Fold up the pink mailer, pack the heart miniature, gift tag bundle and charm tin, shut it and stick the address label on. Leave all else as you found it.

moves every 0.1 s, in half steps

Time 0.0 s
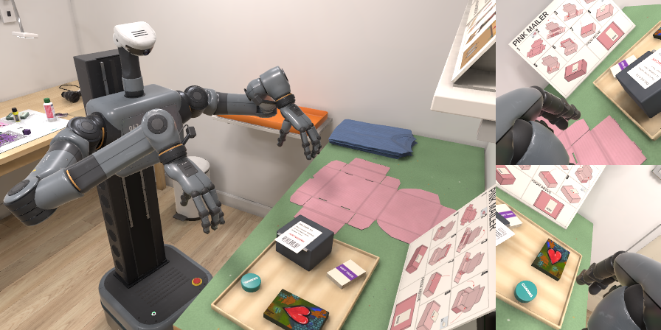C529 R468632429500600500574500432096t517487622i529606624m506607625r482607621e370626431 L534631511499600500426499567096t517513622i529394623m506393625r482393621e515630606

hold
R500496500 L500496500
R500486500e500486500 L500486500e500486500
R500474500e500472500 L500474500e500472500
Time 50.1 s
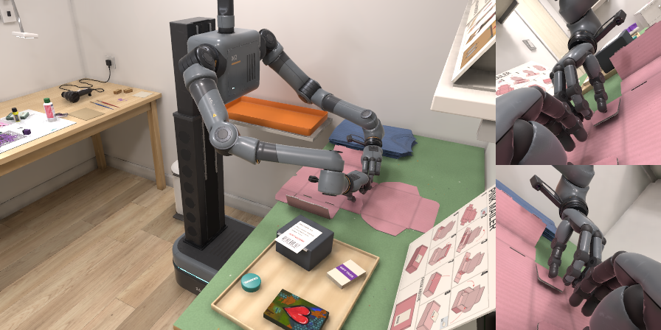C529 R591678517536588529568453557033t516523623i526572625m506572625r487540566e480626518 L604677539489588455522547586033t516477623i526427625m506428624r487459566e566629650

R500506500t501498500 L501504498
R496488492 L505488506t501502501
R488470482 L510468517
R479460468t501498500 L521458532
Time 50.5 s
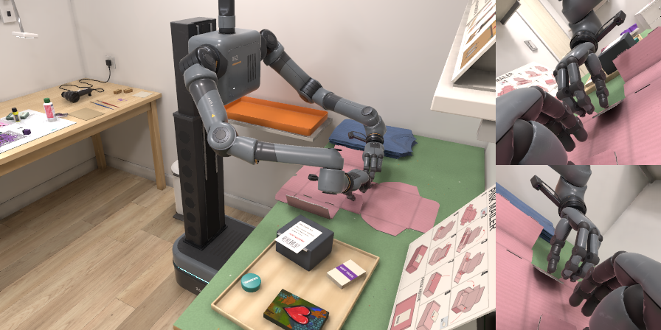C529 R590674514536588530568453556034t517522623i526572625m506572625r487540566e478626516 L606673541488589455522547586035t517479624i526427625m506428624r487459566e567629653

R471464459 L526464546t500501500
R468480449t500499500 L531482552
R468494445t499500500 L532496551e509490529
R472488453t499501500 L529488546t500499500
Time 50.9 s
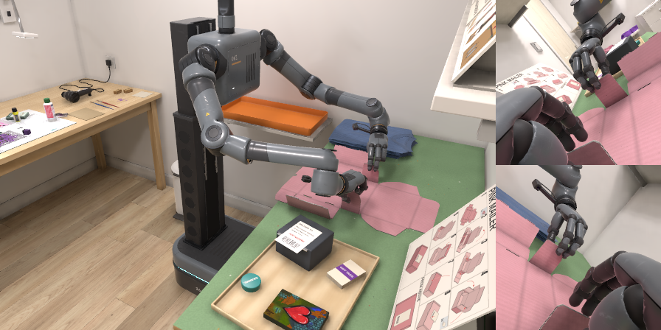C529 R583670504536588530568453556035t517520623i526572625m506572625r487540566e474623513 L612669552488588455522547586035t517480624i526427625m506428624r487459566e569627660

R479474465 L523474536
R487478483 L512476521
R495490494
hold
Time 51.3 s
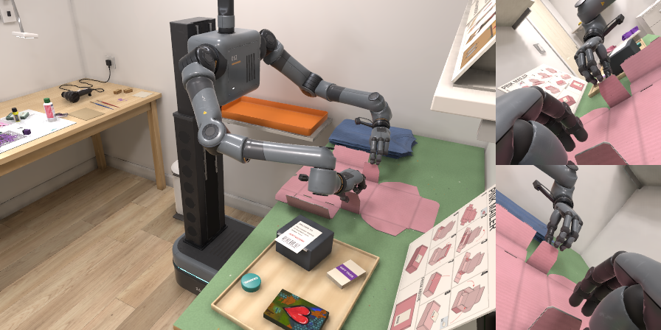C529 R580666500536588530568453556034t517521623i526572625m506572625r487540566e472622511 L615665556488588455522547586034t517478624i526427625m506428624r487459566e570626663

hold
hold
hold
R499498504
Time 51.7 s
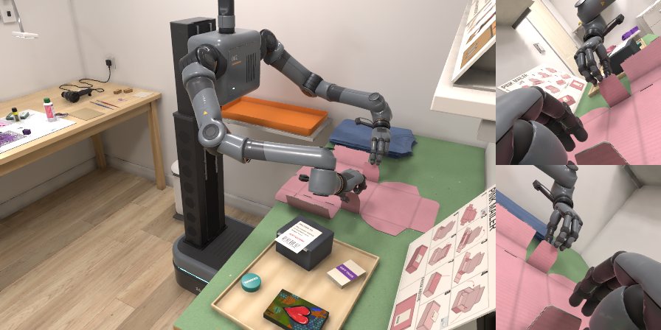C529 R580666500536588530568453556034t517521623i526572625m506572625r487540566e472622511 L615666556488588455522547586034t517478624i526427625m506428624r487459566e570626663

L499498502
hold
L499500502
hold
hold
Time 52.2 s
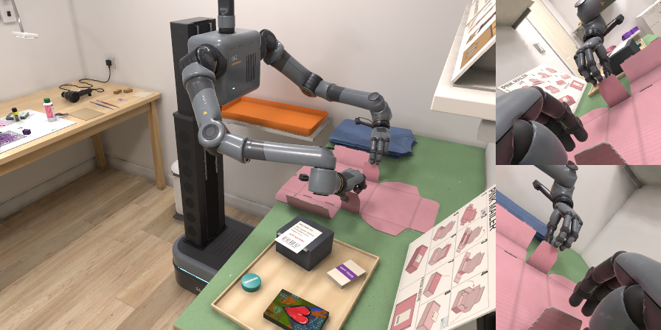C529 R580666501536588530568453556034t517521623i526572625m506572625r487540566e472622511 L614665556488588455522547586034t517478624i526427625m506428624r487459566e570626664

R492468504502502497500e477494488 L491466499497502500500t500505500i500496500m500495500
R482440512505506494500 L478438496t500511500i501490500m500490500
R456452530504516495500 L451456479515506493500t500516500i501485500m500485500
R432480552502526497500 L423494459533510489500t500518500i502483500m500483500
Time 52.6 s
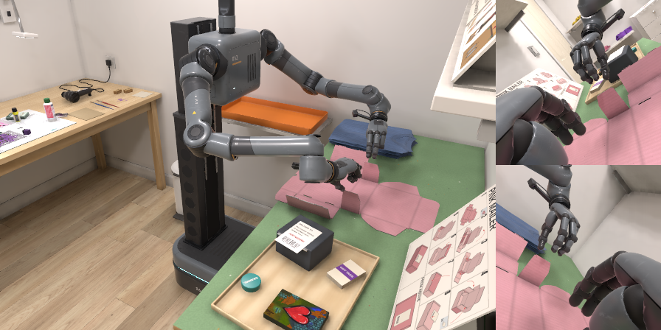C529 R574658505541587528571450549034t517521623i526572625m506572625r487540566e461622508 L607658554489592461526540588058t517491624i527416625m506416625r487459566e571624666

R416500565503534500500 L405518444545512486500t500515500i501485500m500485500
R406510572502540501500 L398532436552514483500
R412514574500540500500e365454506 L413538447545512486500
R427510566501532498500e399462513 L445540467527506490500
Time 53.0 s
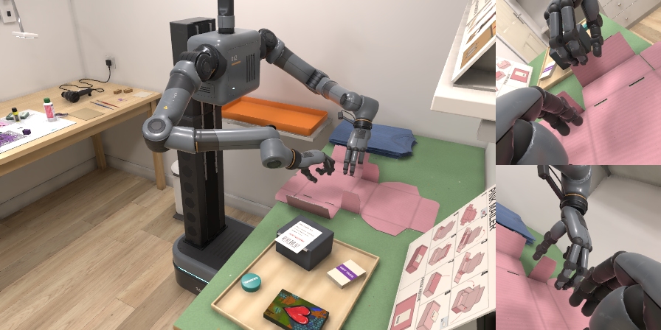C529 R556659519547587515582450528034t517521623i526572625m506572625r487540566e429618510 L588665543498600494537506593082t517503624i528404625m506404625r487459566e574619654

R441508561501524498500e422508542 L470544483516504495500
R449510560501522498500e429560584 L478548489512504497500
R440518565501528498500e422596646 L486556492507502497500
R424528571501536498500e419596701 L492564497
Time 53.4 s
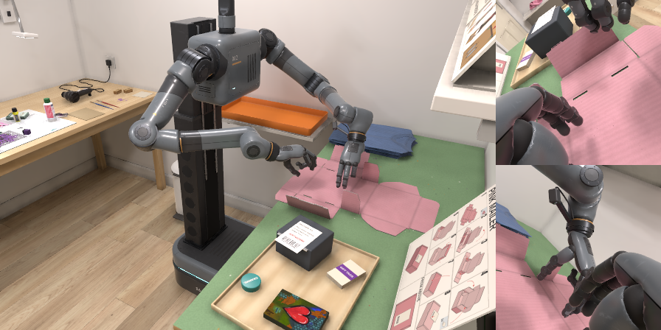C529 R543662533550586507586449511034t517521623i526572625m506572625r487540566e413628529 L584677541500600502538498592083t517503624i528404625m506404625r487459566e572621647

R431540568500538497500e434568717 L497556500
R450552565498534496500 L499540502
R468558561499526494500 L502526501
R480556552499520494500
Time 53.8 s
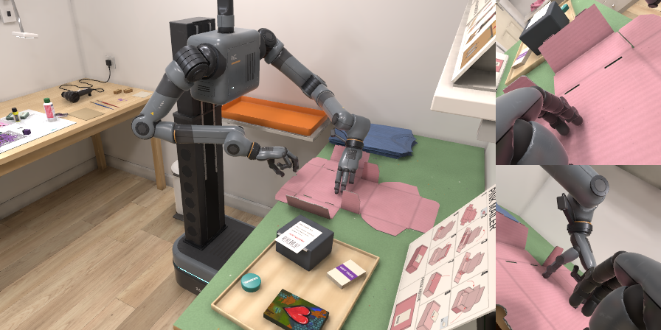C529 R533672547554584495584446491034t517521623i526572625m506572625r487540566e403637571 L583682541500600499539501592082t517503624i528403625m506404623r487459566e570623646

R492538529500512497500
R500518507 Lt500500499
Li500500499m500498501
R502502497 Lm500498502
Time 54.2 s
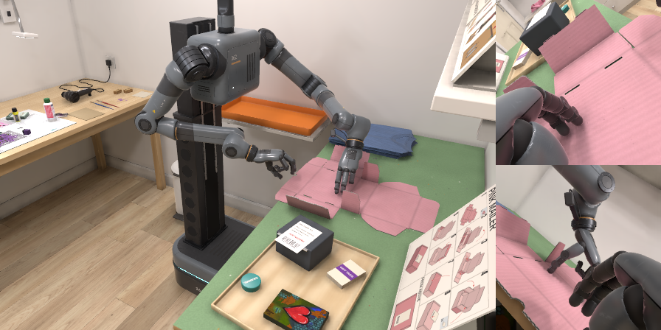C529 R532676550554584492583445489034t517521623i526572625m506572625r487540566e404636582 L583682541500600499539501592083t517504623i528404625m506405623r487459566e570623646

Lm500497502
hold
R502502497 Lt499498500
R505504494 Lt499498501m500496503
R505506494
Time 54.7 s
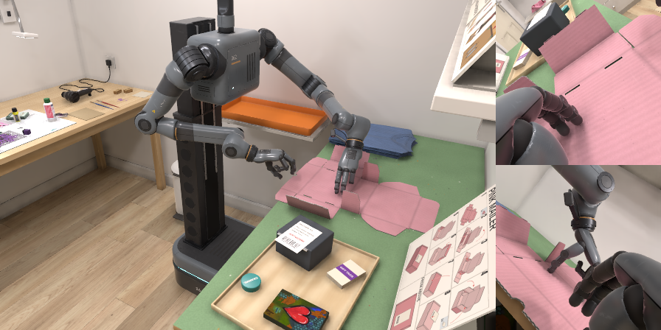C529 R532676549554584492583445489034t517521623i526572625m506572625r487540566e404637581 L583682541500600498539501592083t517504623i528404624m506405624r487459566e570623647

R504504495 Li500500501
Lt500499500m500495502
hold
R502506497 Lm500494501
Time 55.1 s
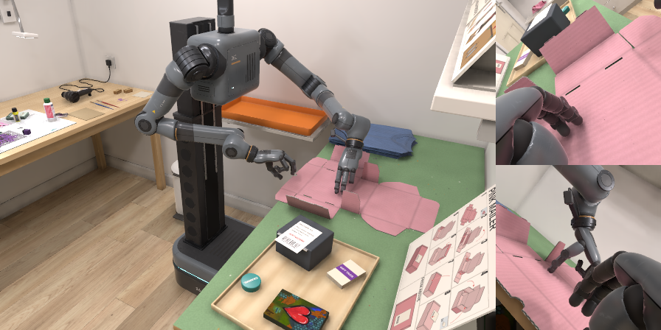C529 R532676549554584492583445489034t517521623i526572625m506572625r487540566e404637581 L583682541500600498539502592082t516503624i528403625m506405625r487459566e570624647

R504524498
R506540499 Lt501500500
R507540497 Lm500493501
R509534494
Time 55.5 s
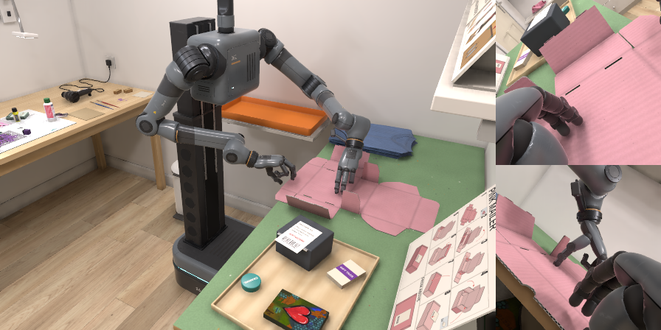C529 R532682549554584492583445489034t517521623i526572625m506572625r487540566e405638580 L583682541500600498539502592082t517502623i528404625m506405625r487459566e570624647

R518520488
R525508483 Lm500493501
R526502482
R525500483 Lm500492501
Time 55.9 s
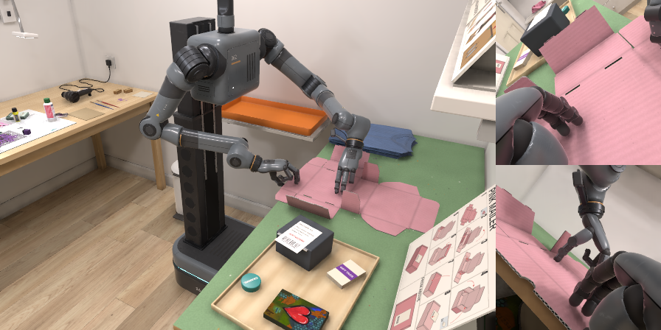C529 R536685547554584493583445489034t517521623i526572625m506572625r487540566e409641578 L583682541500600498539502592082t517502623i528404625m506405625r487459566e570623647

R518500488 Lt501501500
R509500491
R505496494
R504490495 Lm500492501
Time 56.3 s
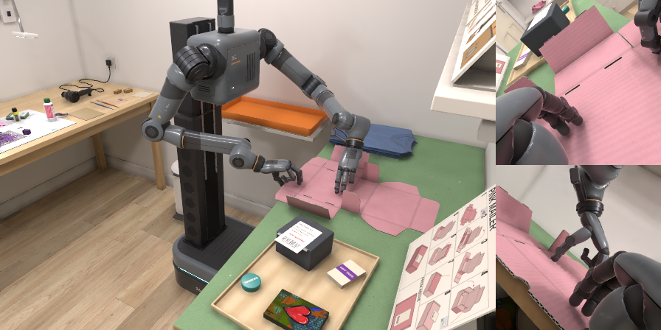C529 R538684546554584492583445489036t517519624i526572625m506572625r487540566e410642577 L584682541500600498539502592083t517503623i528404625m506404625r487459566e570623647

R502484497 Lm500492501
R505476496t499503500
R509472494 Lt500500501
R514468491t500504500 Lm500491501
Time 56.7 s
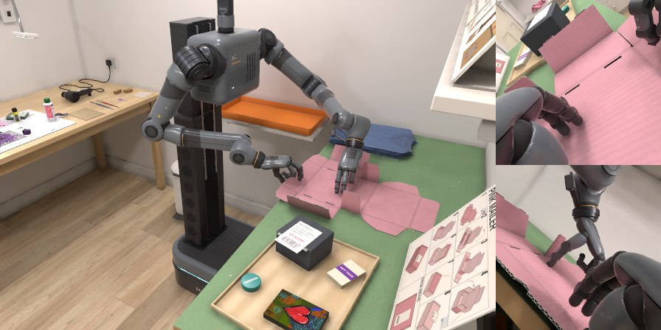C529 R539680545554584492583445489038t517518624i526572625m506572625r487540566e410642577 L584682541500600499539501592083t517503624i528404625m506404625r487459566e570623647

R519464487t500506500 Lt499500500
R525462483 Lt499502500i500499500m500495501
R535464479t500509499 Lt499497500i500501500m500501500r500500499
R543468474t500510499 Lt500491501i500504501m500505500r500500497
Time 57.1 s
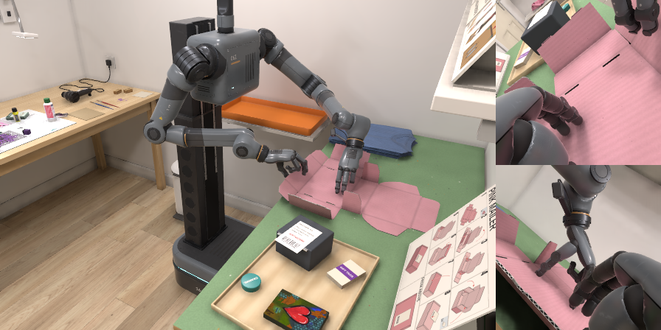C529 R543672543554584492583445488039t517516624i526572625m506572625r487540566e414644575 L584681540501600499538500592083t517503625i528403625m506404625r487459566e570623646

R550478472t499511499 L499526504t500484501i500507501m500508500
R552486469500498500500 Lr500500497
R552496469t499512498 Lt500487501r500500497
R549506469t500512498 Lt501491500m500505500
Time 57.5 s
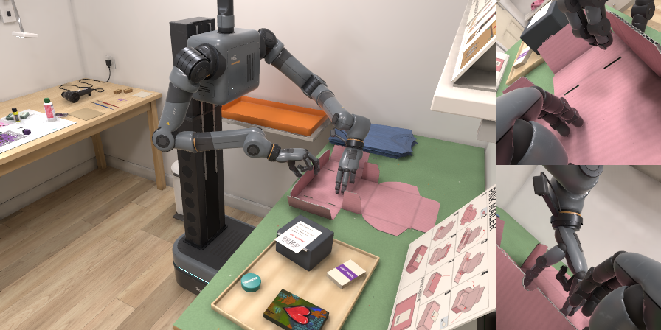C529 R552669537554584493583446489038t517518624i526572625m506572625r487540566e423649568 L584682540501600500538500592075t516497625i528406626m506406624r487459563e570623646

R543516474 Lt501495500i500503500m500504500r500500497
R535524479t500511498 Lt501498500i500502500m500502501r500500497
R522526486 Lt501500500i500501500m500500501
R510524493 Lt501501500m500499501r500499499
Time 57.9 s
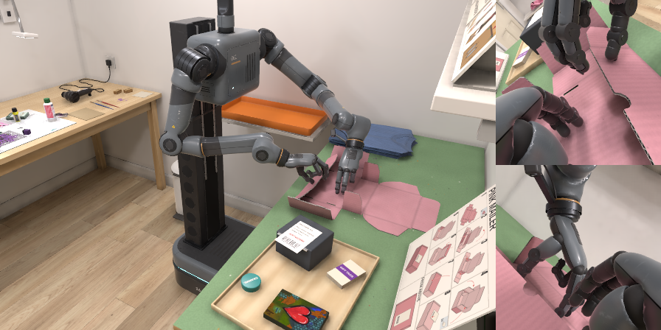C529 R558672533554584493583445489030t517525623i526572625m506572625r487540566e429650564 L584682540501600500538500592074t516497625i528406625m506407624r487459559e570623646

R507522497t499504499 Lt501502500i500500499r500499501
Rt499502500 Lt501504500r500500502
Rt499500500 Li500499500m500498501r500501503
Rt499499501 Lr500501503
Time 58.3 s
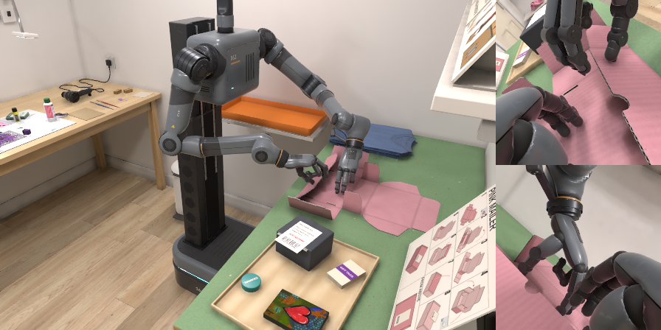C529 R558672533554584492583445489028t517527622i526572625m506572625r487540566e429651564 L584682540501600500538500592075t516498625i528405624m506406624r487459561e570623646

Rt499498501 Lt501504499r500500503
Rt499497501
R510516497500500503500t499494501i500502500m500502500 Lr500500502
R507504500502500511500t499486501i501507500m500508500
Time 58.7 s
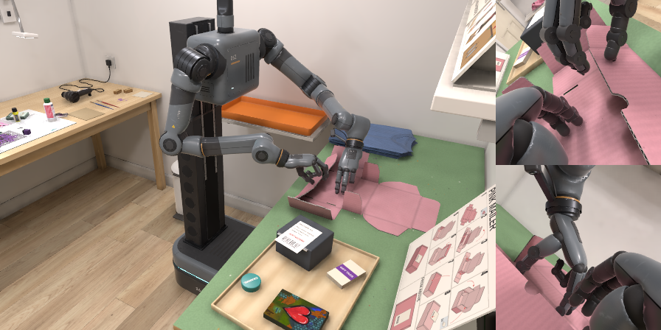C529 R558672533554584492583446489030t517526623i526573625m506573625r487540566e429651565 L584682541501600499538500593079t517500624i528404625m506405624r487459564e570623646

R502490504504500525500t499478501i501513500m500513500e521508498 L500522503
R495490511506498536500t500470500i502516500m500516500e534508490 Lr500500501
R490496517506498546500t500469497i502517500m500517500e544508480 Lm500498501
R486510522506500554500t500476496
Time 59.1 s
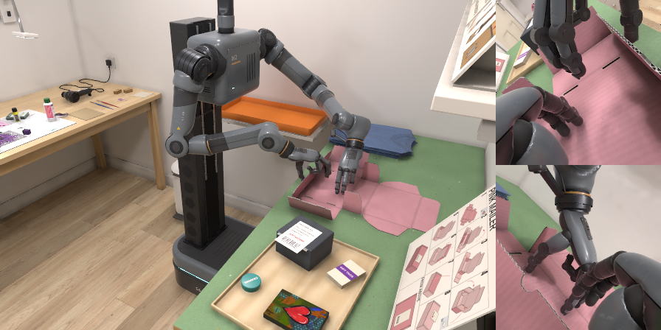C529 R556670536532595496594468488077t516497623i528590625m506590625r487540566e436652562 L584682540501600499538501592079t517501624i528404625m506406624r487459565e570623646

R484520525507500559500t500492499
R491522523510498571500t501506502e596500446
R498518516510498579500t501511503e620488424
R502518504505500555500t500509502e584486445
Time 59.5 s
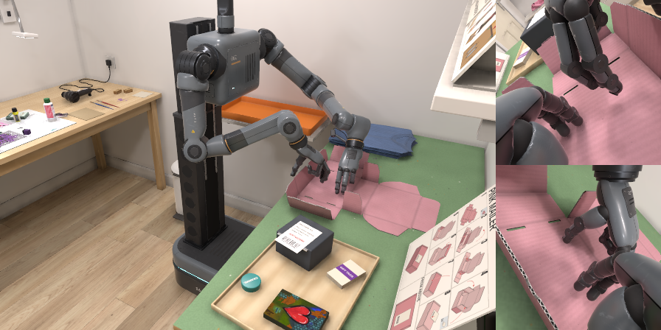C529 R552674541482598503598518487087t517492623i528596625m506596625r487540566e454652551 L584682540501600499538501592079t517501624i528404625m506406624r487459565e570623646

R505524496501500523500
R502518497t500502500
R501508498
hold
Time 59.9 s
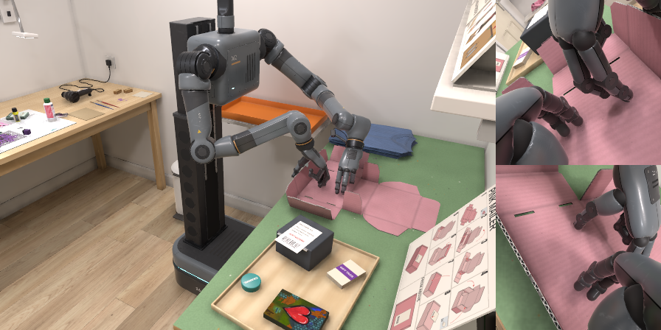C529 R552677541473596503595527487082t517497624i528596625m506596625r487540566e458651549 L584682540500600499538501592079t517501624i528405625m506406624r487459565e570623646

hold
R510512490502498501500 Lt500497500i500503500m500503501
R515520483 Lt500486501i499508501m500508501r500500499
R512526487500498500500 Lt501472500i499515501m500515500r500500497
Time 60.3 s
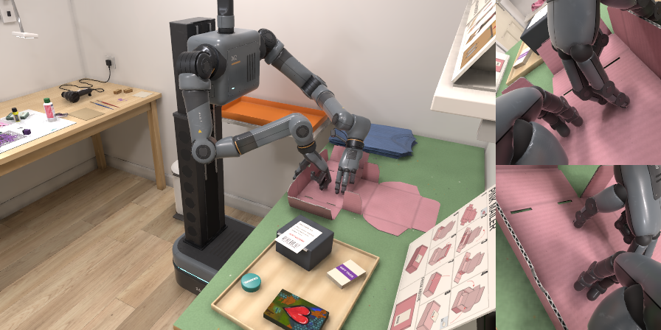C529 R553679539473596503595528488083t517496623i528596625m506595625r487540566e459651548 L584682540500600499538501592076t517499624i528406625m506407624r487459565e570623646

R506528492 L501516506t502461497i499520500m500520498
R501526496t499502500 L503490507t502464496i499519500m500517498r500500497
Ri500503499m500503500 L503458507502498501500t503471493i498520498m500512498r500500497
Rm500504500 L502426521494480501500t499516501i500500499m500497502r500500505
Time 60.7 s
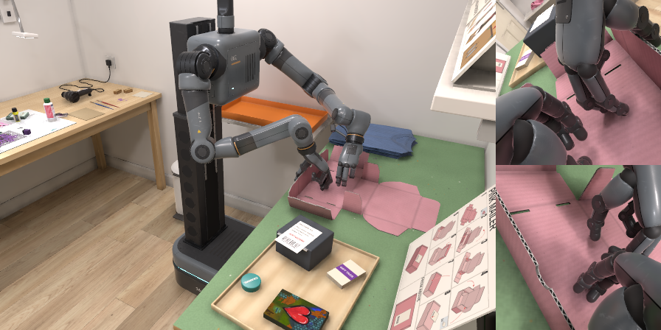C529 R554679539476597503596524489079t517496623i528592625m506593624r487540566e459651548 L583675542501600500536500593016t519461620i526428624m506428622r487459561e571622648

R497524498i501505499m500505500 L498418550487460501500t498528503i501490500m500488503
Ri501507499m500506500 L494436560484456501500t498529503i501486500m500486502r500500505
Rt500502501m500507501 L497470535490474503500
Ri501507500 Lt500506500
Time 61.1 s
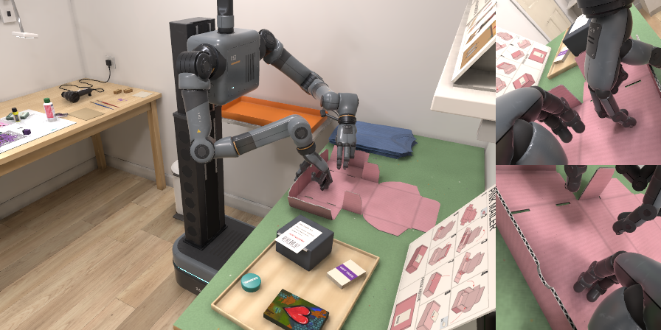C529 R554680539476597502596524488080t517497624i528593625m506594624r487540566e458651548 L582664552501600492513508599059t517491623i527415624m506415625r487459567e571625666

Ri501508500m500507501 Li500499500
R504504495500500500500i501508499
Ri501509498m500508500 L504502498500500500500
Ri500502499m500506500 L503502500
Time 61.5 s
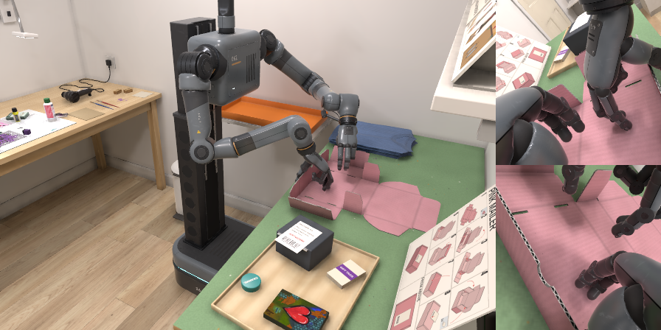C529 R555679538478597502597522489085t517498624i529601624m506598625r487540566e457651548 L583664551501600492513508599061t517492624i527414624m506414625r487459567e571625666

Ri500497501m500504500
Ri500496501m500504500
R498510499501500506500m500501500 L500496507497492500500
R496520499502500511500t500505501i500496501m500497500r500500499 L497478535490470500500
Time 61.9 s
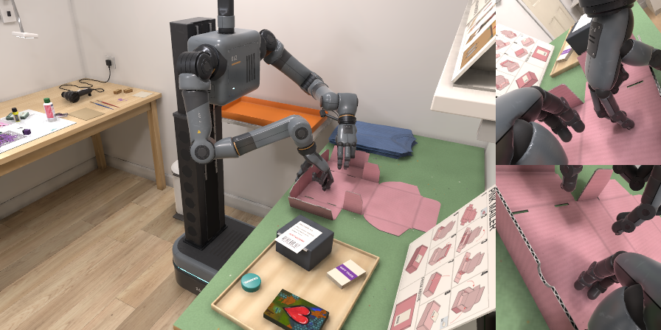C529 R555679538476597502597524489083t517498624i528597625m506598624r487540566e458651548 L583663553501600490507510599061t517492624i527414624m506414625r487459567e570625667

R492528501502500514500t500510501i500495501m500494500r500500497 L491466567481448499500
Rt500510501i500495501 L480470596475430497500
Rr500500497 L472482610475418494500e358576607
R490528500t500503500r500500497 L469500611477416491500e324576583
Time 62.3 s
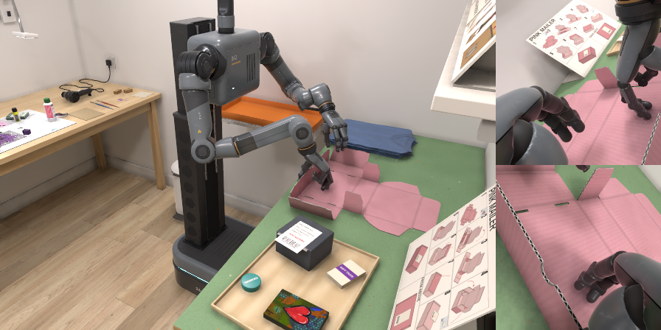C529 R555679538476597503596524489072t517507625i528597625m506592624r487541563e459651548 L579657574513596476457527586061t517492624i527414624m506414624r487459567e551637689

Rt500499499i500495500 L473520599480424490500e320556557
Rt500497499m500501500r500500497 L484548567489448492500
Rr500501498 L497564532496474495500
Ri499493501m500499500r500501500 L517552507501490498500
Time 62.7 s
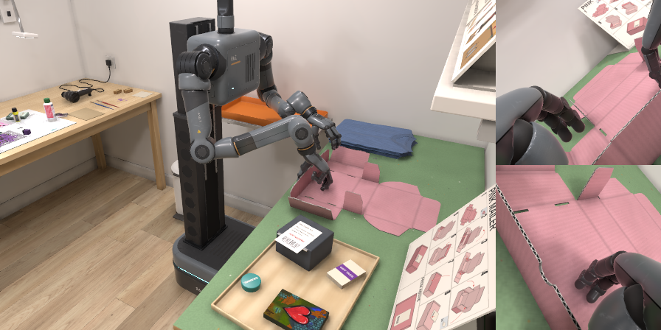C529 R555680538476597503596524489074t517504624i528598624m506592624r487541560e458651548 L577666586526593475433536565061t517492624i527414624m506414624r487459567e522645698

Rr500500502 L534530495500500500500
Rt500499500r500500503 L538510481500514500500
Rr500499503 L537498470502526501500
Rm500501500 L533492457502532501500
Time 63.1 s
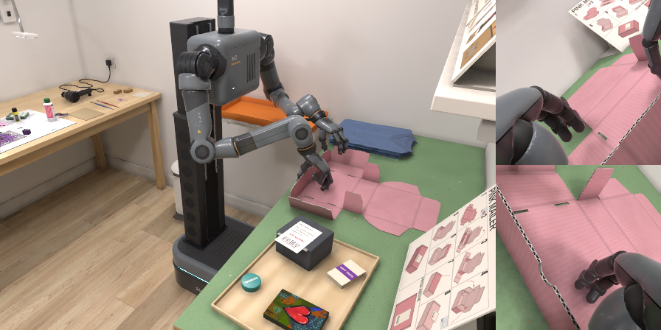C529 R555680538476597503596524489075t517503624i528598624m506592624r487541563e458651548 L584668581522593472442536573062t517493624i527414624m506414624r487459567e530643698

Rt500499500i499494501r500500502 L526492447500536500500
Rt500495500i500498501m500504500 L513492438500540500500
Rt500497500i500497501r500500501 L499494433499542502500
Rt500501500i499495501m500501500 L484494434499542502500t501497500
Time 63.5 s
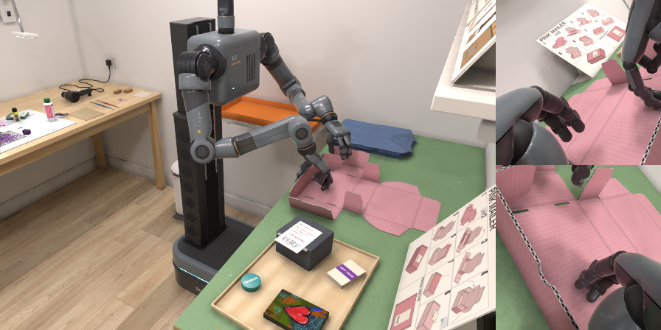C529 R554680538476597503596524489080t517499624i528598624m506593624r487541565e458651548 L584666568513593467466536587063t516494623i527414624m506414624r487459567e549636693

L469498438499542502500
Rr500500501 L456502448500540500500t502497500
L445504460500540500500t502497500
L442508475500538503500t502497500
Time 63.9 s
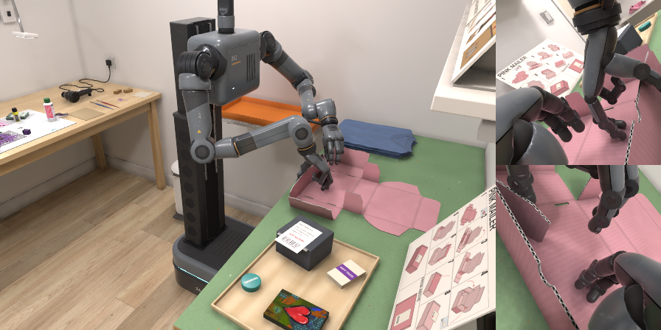C529 R555680538476597503596524489077t517502624i528598624m506593624r487541566e458651548 L573666558503593464495536593062t517492623i527414624m506414624r487459567e562628687

L448508487500532503500
L462506495500522503500
L477504498499514502500
Lt504499501
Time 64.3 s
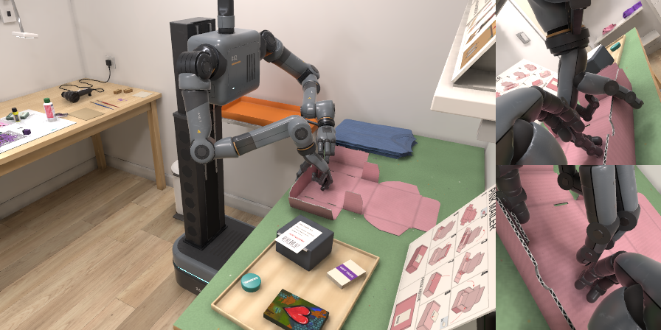C529 R554680538477597503597523488079t518499624i528598624m506593624r487541566e458651548 L566667558498593464509536593060t514491623i527414624m506414624r487459567e568621686

L494504498t505500501
Lt506500501
Lt507500501
L502504497502496501500t505497500i500504500m500503500
L522502496502484501500t504491500i499510500m500509500
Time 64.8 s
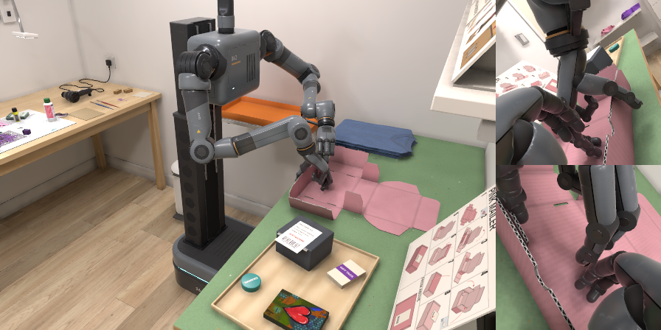C529 R554680538477597503597523488080t518499623i528598624m506593624r487541566e458651548 L566667558498593464509536593060t514491624i527415624m506414625r487459567e569621686

L543498499500472503500t503489500i499512500m500512500
L561496512499460502500t501489500i499512500m500512500
L570496526500456500500t500490500i499510500m500511500
Rt500501500 L564500541500456500500t500492500i500505500m500505500
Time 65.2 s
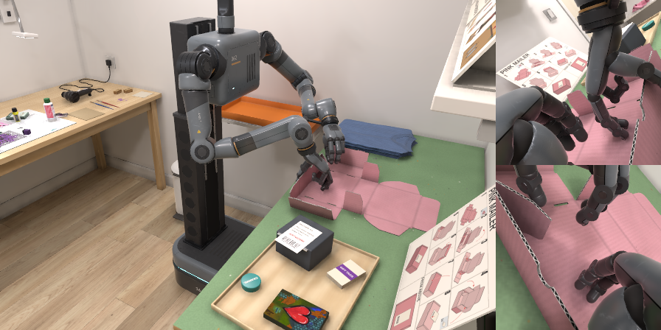C529 R554680538476597503596524489077t517501624i528598624m506593624r487541566e458651548 L577666560505593465485536592033t517479624i526429625m506429625r487459567e561629688

L552500550500456500500t500497500i500503500m500504500
L534492552501460498500i500500501m500501500
L520482547501474498500t500496499i500503499m500504499r500500499
L512474531498510499500t500498500i500501500m500501500r500501500
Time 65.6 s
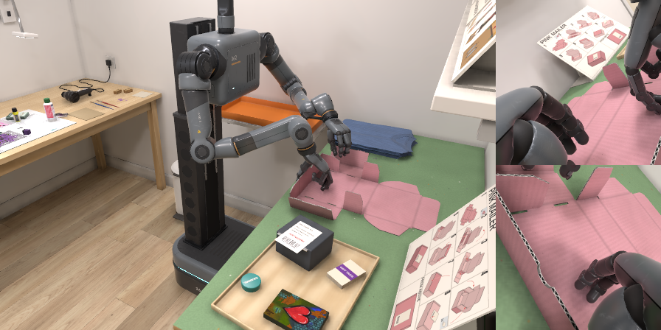C529 R554680538476597503596524489077t517501624i528598624m506593624r487541566e458651548 L585663571514593467462536585026t517475624i525432625m506432624r487459566e550635695

L511472515498542499500
L513480509500542500500r500500501
L511488508499530502500
L509492509499524502500
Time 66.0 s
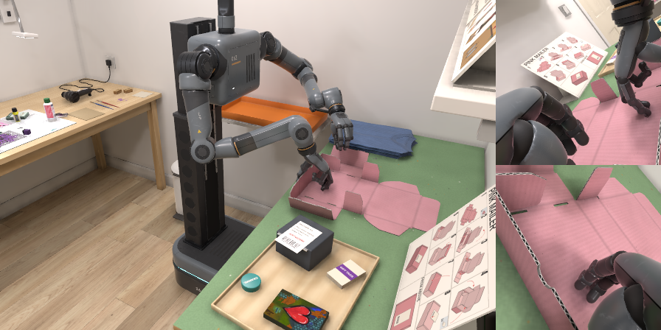C529 R555680538476597503596524489077t517501624i528597624m506592624r487541566e458651548 L586659574505593463486537592024t517474624i525433625m506433625r487460567e563616701

L510494510500522500500
L511494508500522500500
L511494508499522502500
L515496511499520502500
